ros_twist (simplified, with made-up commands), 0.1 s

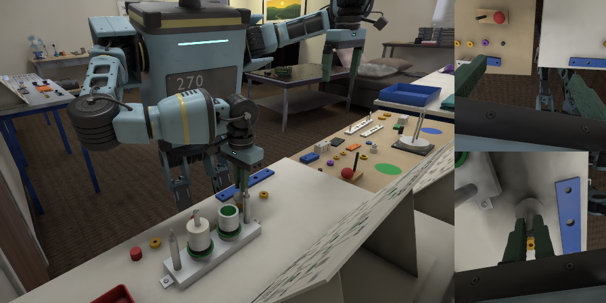R 411 -63 69, 0 0 -100, -98 -17 0, 11. L 395 298 313, 0 0 -100, 0 -100 0, 110. Base. Camera 900 -379 462, -78 44 -45, 51 86 -4

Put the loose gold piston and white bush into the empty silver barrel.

right_twist: {linear: {x: 0.038, y: -0.043, z: 0.158}, angular: {x: 0.00, y: 0.00, z: 0.00}}
right_gripper: {position: 0.000}
left_twist: {linear: {x: 0.000, y: 0.000, z: 0.000}, angular: {x: 0.00, y: 0.00, z: 0.00}}
left_gripper: {position: 0.110}
cmd_vel: {linear: {x: 0.000, y: 0.000}, angular: {z: 0.00}}
